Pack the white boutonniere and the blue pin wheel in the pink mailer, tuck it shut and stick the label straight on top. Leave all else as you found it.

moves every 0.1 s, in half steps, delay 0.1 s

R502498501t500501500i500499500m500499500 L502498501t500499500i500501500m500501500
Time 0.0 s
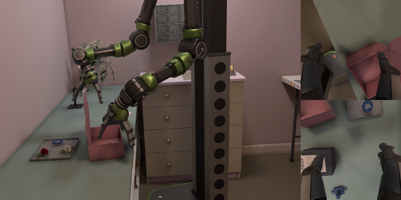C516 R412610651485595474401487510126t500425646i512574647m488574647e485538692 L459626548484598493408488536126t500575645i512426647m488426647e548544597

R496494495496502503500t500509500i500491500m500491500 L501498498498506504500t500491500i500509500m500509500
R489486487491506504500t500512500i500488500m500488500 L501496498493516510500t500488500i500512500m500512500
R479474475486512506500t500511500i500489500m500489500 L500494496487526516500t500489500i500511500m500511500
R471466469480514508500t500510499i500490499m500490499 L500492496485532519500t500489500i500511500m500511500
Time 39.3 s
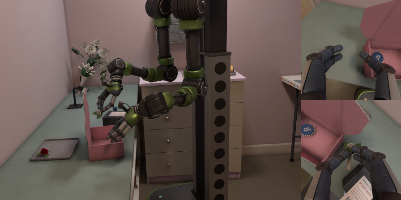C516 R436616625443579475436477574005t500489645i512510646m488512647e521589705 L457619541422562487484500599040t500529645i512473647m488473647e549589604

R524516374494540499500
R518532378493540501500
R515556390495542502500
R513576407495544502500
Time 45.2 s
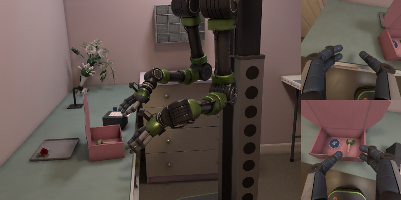C516 R467615602423561482472492596040t500471646i512528647m488528647e574586681 L480619513421562495493500600040t500529645i512473647m488473647e579589565

B491516495
hold
hold
hold
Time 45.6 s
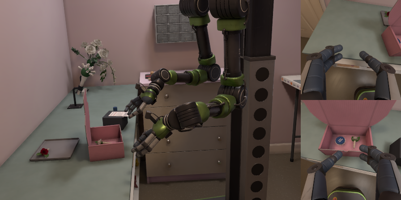C516 R472615598423561483473492596040t500471646i512528647m488528647e578586677 L483619509421561496494500600040t500529645i512473647m488473647e582589561

hold
hold
hold
hold
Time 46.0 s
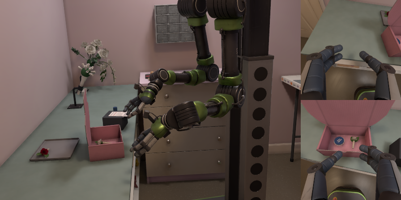C516 R471615599423562483473493596040t500471646i512528647m488528647e578586677 L483619509421562496494500600040t500529645i512473647m488473647e581589562

hold
hold
R482498517500494500500 L482496513500506500500
R461496531497488501500 L460492524499514502500
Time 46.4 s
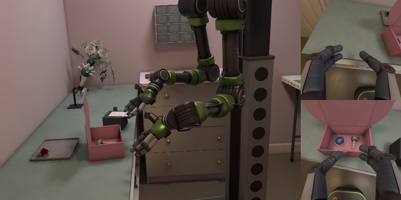C516 R471615599423561483473493596040t500471646i512528647m488528647e578586677 L483619509421562496494500600040t500529645i512473647m488473647e581589561

R434494551496480500500 L434488539501524503500
R416492564495476502500 L415484550501530503500
R402490573495472502500 L402482556501534503500
R398488577492470502500 L396482560501534503500
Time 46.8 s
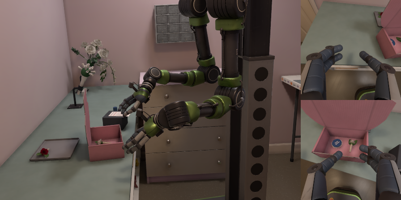C516 R460614607425561473462495593040t500471646i512528647m488528647e574588667 L472617516421561506507500600040t500529645i512473647m488473647e575590553

R397488579492470502500 L396482563500536504500
R397488579493470501500 L396480563500536504500
R398488577495468502500 L397480561500536504500
R397488574496468500500 L397478561501536503500
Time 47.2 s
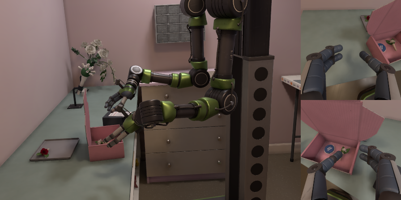C516 R443613619431559458447498585040t500471646i512528647m488528647e555590661 L454614526423559522527500596040t500529645i512473647m488473647e562589544

R393488561496466500500 L398480559501534503500
R391488546498466499500 L404480557501534503500
R404488528498470499500 L419484550501528503500
R426490515500476500500 L439486538501522503500
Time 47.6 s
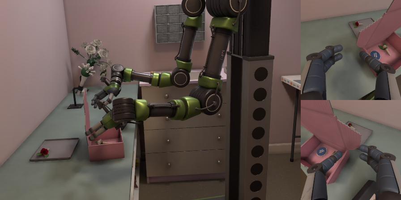C516 R425611628441557444431500573040t500471646i512528647m488528647e529585664 L437611536428558537546500589040t500529645i512473647m488473647e545584538

R459494505 L465490522
L487494511502506501500
hold
hold
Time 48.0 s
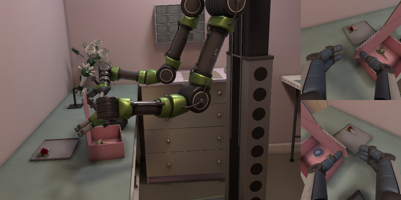C516 R418610629446557439425500567040t500471646i512528647m488528647e521582665 L431610540430558543552500585040t500529645i512473647m488473647e540582537

R500498500500500500500
hold
hold
hold
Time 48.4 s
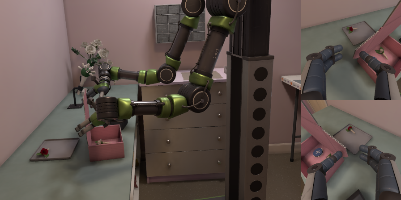C516 R418610629446557439425500567040t500471646i512528647m488528647e521582665 L431610540430557543552500585040t500529645i512473647m488473647e540582537

hold
L503498499
R503498499 L504498497
hold
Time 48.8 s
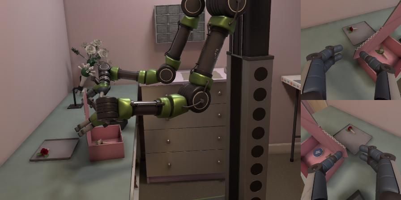C516 R418610629446557439425500567040t500471646i512528647m488528647e521582665 L431610540430557543552500585040t500529645i512473647m488473647e540582537

hold
hold
R508494481t500505500i500496500m500496500 L503494520500498500500t500497500i500504500m500504500
R514492462500502500500t500503499i500498499m500498499 L503490540500496500500t500496500i500505500m500505500
R518492449500506500500t500508498i500494499m500494499 L505490555500492500500t500496500i500505500m500505500
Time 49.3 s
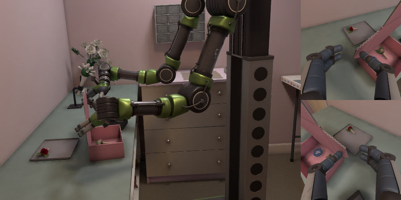C516 R418610629446557439425500567039t500472646i512527647m488527647e521582665 L431610540430557543552500585039t500529645i512473647m488473647e540582537

R519494451500512500500t500505500i500495500m500495500 L508492554500488500500t500496500i500505500m500505500
R521496466500524500500 L511496540500476500500t500496500i500504500m500504500
R520496479499536502500i500497501m500497501 L514498525499464502500t500496500
R520498488499544502500t500503499i500498499m500498499 L515498515499454502500t500499500
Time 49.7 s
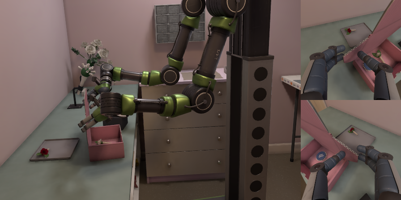C516 R420609621442558442430500571027t500479645i512522646m488522646e526585662 L432609549428558538546500589028t500524645i512479647m488479647e545585542

R519498494499548502500t500508497i500495498m500494498 L517498511500450500500t500495498i500504498m500505498
R519498494500550500500t500505498i500497499m500496498 L516498513502450501500t500494498i500505498m500506498
R517498493500550500500t500505498i500497499m500494498 L513498514502450501500t500493498i500505498m500507498
R516498491500550500500i500498499m500493498 L513500514499450502500t500494498i500504499m500507498
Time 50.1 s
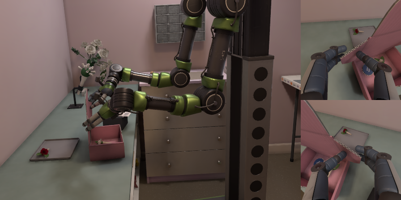C516 R423609620428558462453500589021t500482644i512518645m488522646e542589660 L434609551420558514518500598021t500520644i512484645m488480646e559589548

R517498489499550502500t500506499i500496499m500491498 L513500514500450500500
R517498489499552502500 L515498515500448500500i500503500m500508498
R517498489499552502500 L512498516502448501500t500497500i500501500
R515498490500552500500 L509498516499450502500t500498500m500506498
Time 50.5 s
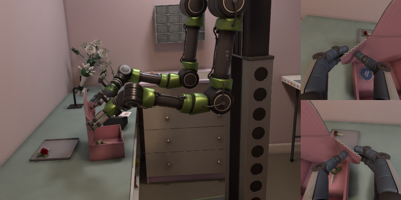C516 R425609618420558484481500598016t500484644i512514644m488519646e552590660 L436609552419558491489500599016t500517643i512487644m488482646e568590551

R514498487500550500500t500505499i500499500m500492498 L508498518499450502500t500497499i500501500m500506498
R517498482500546500500t500510497i500495499m500490497 L511498522499454502500t500492497i500504499m500509497
R523498478499540502500t500511496 L516498529501460503500t500490496i500505498m500511496
R531498471499520502500t500512496i500494499m500489497 L522498539501480503500t500490497i500505499
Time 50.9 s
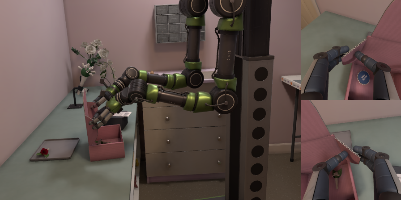C516 R427609617419558507508500600012t500486644i512512644m488518646e554590660 L437609555425558468462501592012t500516643i512489644m488484646e572590552

R537498465499498502500m500488496 L523496546502502501500i500504499m500511496
R531498462499482502500i500496499m500487496 L518498546500518500500t500496500i500503500m500511497
R523498465500476500500i500495499m500488496 L511498540500524500500t500497500i500504499m500510497
R511498479500482500500t500504499i500493498 L506498523500518500500t500497500i500505499
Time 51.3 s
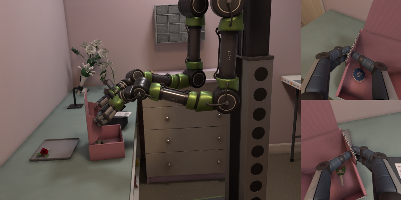C516 R432609612418557509510500599000t500494641i512509644m488512645e557590661 L440609561425557467460500592001t500509641i512492643m488489644e574590552

R506498494i500492497m500493498 L503498506t500496499i500507497m500506498
Rt500506498i500491497m500495499 Lt500497499i500508497m500503500
R503498504 L504498497500502500500t500495498i500509496
Ri500490496 L503498499m500504499
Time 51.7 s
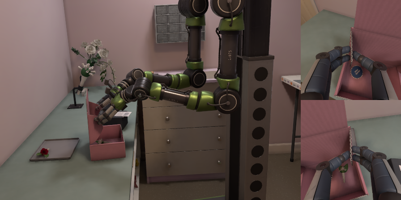C516 R433609610418557502503500600000t500493642i512509644m488509645e557590661 L440609563423557473467500595000t500509642i512492644m488493644e574590552

Rt500507498m500494498 Lt500494498i500510496m500505499
Ri500489496
Rt500507497 Li500511496
Rt500508497i500488495m500493498 Li500511495
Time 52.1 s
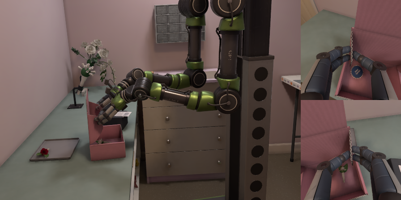C516 R433609610418557502503500600000t500493643i512509645m488509645e557590661 L441609563422557473468500595000t500509643i512492644m488493645e574590552

Lt500493498i500512495
R508502502500494504500 L509502500501504503500
R517506507500488509500 L522506498498510508500
R529514509500482513500 L533514497496516512500i500513494m500506498
R540520510500480513500 L543520500494518515500t500492497
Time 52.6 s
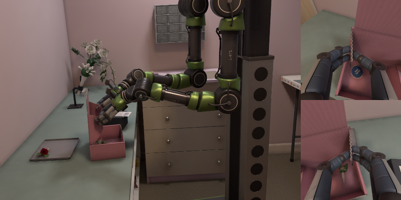C516 R434610610417556500500500600000t500493644i512509645m488509645e559590662 L441609563421556475470500595000t500509643i512493645m488493645e576590552

R545526508499480515500 L546526504496520516500i500514493
R545532508499480515500i500487494 L546532507496520516500
R544536507498480517500 L544538507496520516500
R541540508498480517500 L542540506498520517500m500504498
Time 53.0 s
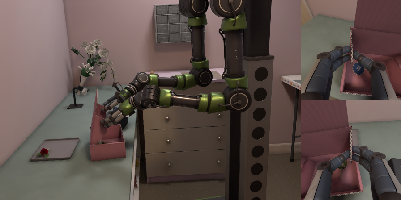C516 R441614611413548489488500599000t500493644i512509645m488508645e569589666 L449614564414548483481500598000t500509644i512493645m488494645e587589552

R539542507497480519500m500496498 L538544505498520517500
R536546508497480519500 L535546503498520517500i500515493m500502499
R532548508495480518500 L531548501497520519500
R527550510496480516500 L528550499500518518500
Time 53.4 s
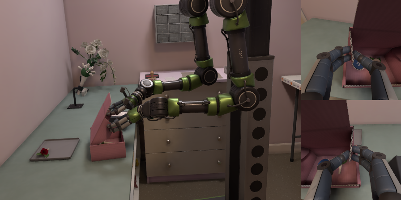C516 R447620613410538479477500597000t500492644i512509645m488507645e575588666 L455620564408538492492500600000t500510644i512493644m488495645e593588553

R520548513497482514500i500485493m500498499 L523548494500516518500
R517544516497486514500 L519544490500512513500
R510534515497492510500t500505498i500493498m500499500 L513534489499508511500
Rt500500499i500501501m500499500
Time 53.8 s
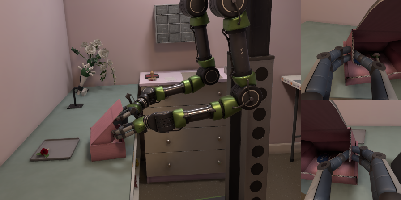C516 R449627615409530470469500595000t500492644i512508644m488508645e576588665 L458627564405530500499500600000t500510644i512494643m488494645e594587554

R503508504499498502500t500498500i500503501m500501500
Rt500497500i500504500m500502499
Rt500496500i500504500m500503499
Rt500491501i500509501m500508500
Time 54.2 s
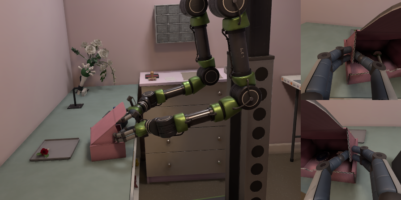C516 R450629616409527468467500595003t500490644i512511645m488510646e576588665 L459629563404527501501500600000t500510645i512495643m488494645e594588555

Rt500490501m500510501
hold
Rt500495500i500504501m500505501
Lt500490495i500512494m500502500
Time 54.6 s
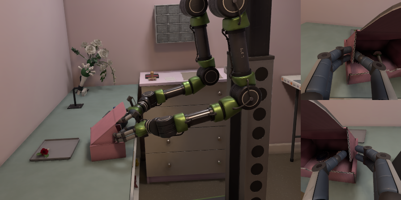C516 R450629616409527468467500594021t500480645i512518646m488518646e576588665 L459629563404527501501500600000t500510645i512495643m488494645e594588555

hold
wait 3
R512494502506502501500
R528482508516504504500
R544472510528504508500
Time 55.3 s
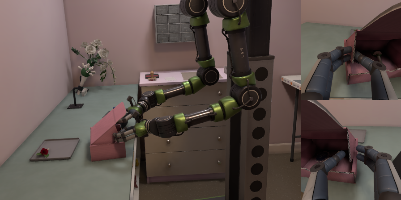C516 R451629616409528469468498595026t500478645i512521646m488520646e578587665 L459629563404527501501500600000t500510644i512495643m488494646e594588555

R552466512537502511500
R555466507544498512500
R554468497546496511500
R552472487546492511500
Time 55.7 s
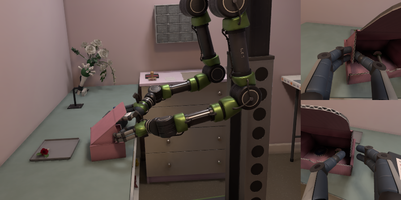C516 R459624617407528476469477592026t500478645i512521646m488520646e587584670 L459629563404527501501500600000t500510644i512495643m488494646e594588555

R549474476547490509500
R546474470547488509500
R541474465548488508500
R537472465546488507500t500504500i500496500m500496500
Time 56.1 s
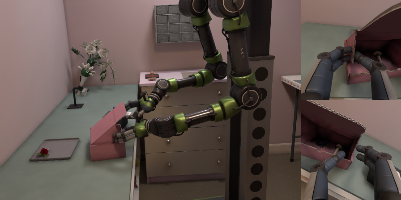C516 R466620614407529478466455582026t500478645i512521646m488520646e590583676 L459629563404527501501500600000t500510644i512495643m488494646e594588555

R532472465546488507500
R527470467546486507500t500504500i500496500m500496500
R522470467547484505500t500503499i500497499m500497499
R516468466547484505500t500501500i500499500m500499500
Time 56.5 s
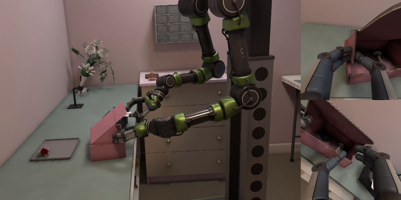C516 R472615608407532479462431562018t500482645i512517646m488517646e584583684 L459629563404527501501500600000t500510644i512495643m488494646e594588555

R513466464548484503500t500504499i500497499m500497499
R508466464546484502500t500507497i500494498m500494498
R506466463546484502500t500499500i500501500m500501500
R503468461546482502500t500497501i500502501m500502501
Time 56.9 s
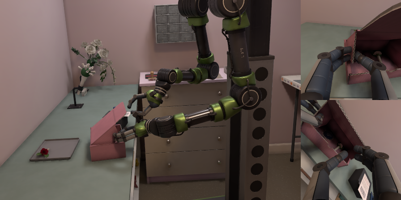C516 R474610602409536480459417537009t500487643i512513645m488513645e575586682 L459629563404527501501500600000t500510644i512495643m488494646e594588555

R499468459546482502500t500496502 Lm500501500
R497472460545480501500
R494474460545480501500
R491478461542480502500
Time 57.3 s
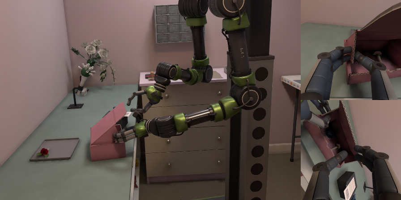C516 R474605596410539480458410513016t500483645i512516646m488515646e568588676 L459629563404527501501500600000t500510644i512495643m488494646e594588555

R491480466538482502500
R492484473528486499500
R496490486516492500500
hold
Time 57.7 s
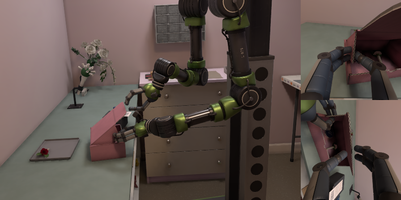C516 R473602589412544479458410487016t500483645i512516646m488516646e560590666 L459629563404527501501500600000t500510644i512495643m488494646e594588555

R500498500
hold
R502500501500500500500
hold
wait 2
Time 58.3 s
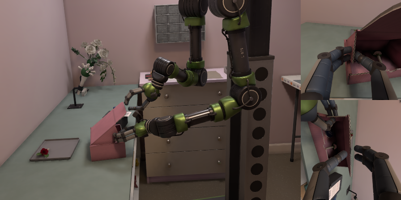C516 R473602589413544479458410485016t500483645i512516646m488516646e560590665 L459629563404527501501500600000t500510644i512495643m488494646e594588555

R499500502
hold
hold
R502500501
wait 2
R494502499 Lt500483491i500516491m500506497
R486504497 Lt500479488i500519489m500510495
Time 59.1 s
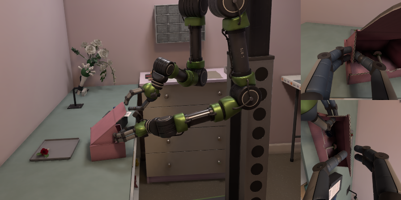C516 R472602589413544479458410485016t500483645i512516646m488516646e560590666 L459629563404527501501500600000t500510644i512495643m488494646e594588555

R479506498501500498500 Li500520489
R477508497 Lt500479489
R479510498 Li500520489m500509497
R483514498499500497500 Lt500484492i500516492m500507497
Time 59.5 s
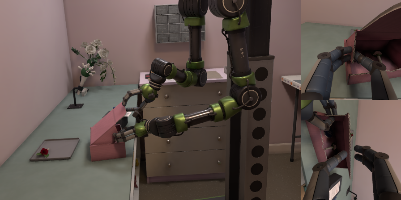C516 R469603589413545480458411485016t500483645i512516646m488516646e559590664 L459629563404527501501500600000t500510644i512496643m488495645e594588555

R492518498500500496500 Lt500494498i500506498m500502499
R500520500 Lt500501500i500499500m500499500
R502514501502500496500 Lt500502500i500498500m500498500
L502502501t500503500i500497500m500497500
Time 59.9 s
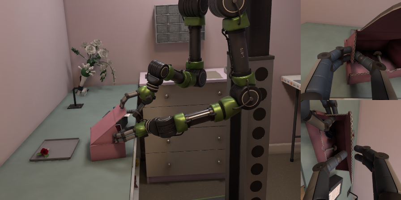C516 R467606588414546479456411485016t500483645i512516646m488516646e558590662 L459629563404527501501500600000t500511645i512495643m488494646e594588555

Lt500503500i500496500m500496500
L504498500t500509500i500489502m500489500
L520486501505504496500t500507501i500490503m500489501
L536472501512510490500i500491503
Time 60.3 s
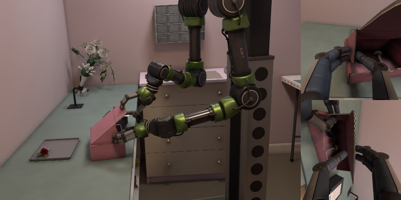C516 R467607588414547480455412484016t500483645i512516646m488516646e558590662 L459629563404528501501500600013t500518645i512487644m488487646e594587555

L545454492516520483500
L543444480517526477500t500501500i500497501m500498500
L519444460512532473500
R502500501 L488450442510534469500m500499500
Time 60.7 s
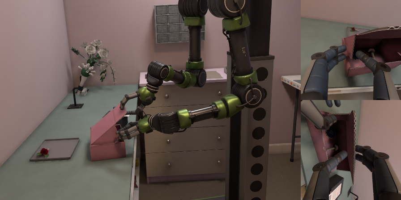C516 R467607588414547480455412484016t500483645i512516647m488516646e558590662 L465622561408536514512491599023t500521645i512481646m488481646e595587559

R506506501i500499500 L449460434505532464500
R512514502 L418468438503528461500
R519524503 L395482471498520458500
R522532505501500498500 L385494511494512456500
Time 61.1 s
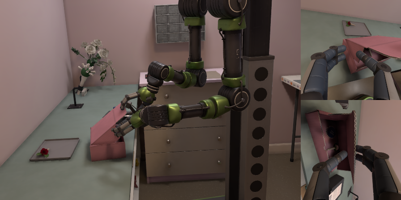C516 R468608589414547480455412484017t500483645i512517647m488516647e559590664 L457616552421552531527483595023t500521645i512481647m488480646e572590551

R525536504 L389510554490506459500
R527538505499498497500 L398522581488504464500
R524540506500498496500i500497499 L409534599485502469500
R522540505 L415540604486502472500
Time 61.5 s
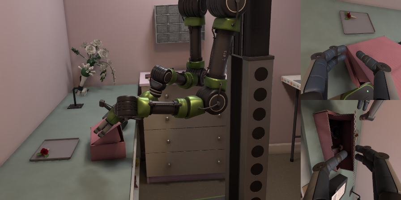C516 R472613589414548480455412484017t500483645i512517647m488516647e560590666 L441618558435569532527482595023t500521645i512481647m488480646e556588547

R520540504500500496500 L421542605485502474500
R519540503500500496500 L423540602486502475500
R514536503 L436534586489502478500
R510528503502500496500i500497499 L454526566492502485500
